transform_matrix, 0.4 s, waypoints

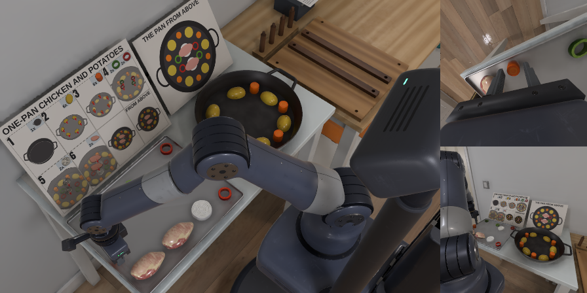R 429 399 901, 0 0 -100, 99 -13 0, 42. Base. Camera -67 578 2072, 36 -43 -83, -75 -66 1
matrix: 0.128 0.992 0.004 0.429 0.992 -0.128 0.003 0.399 0.004 0.004 -1.000 0.901; gripper: 0.042
base: 0.000 0.000 0.000

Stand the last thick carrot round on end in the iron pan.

matrix: 0.128 0.992 0.005 0.429 0.992 -0.128 0.004 0.399 0.005 0.004 -1.000 0.885
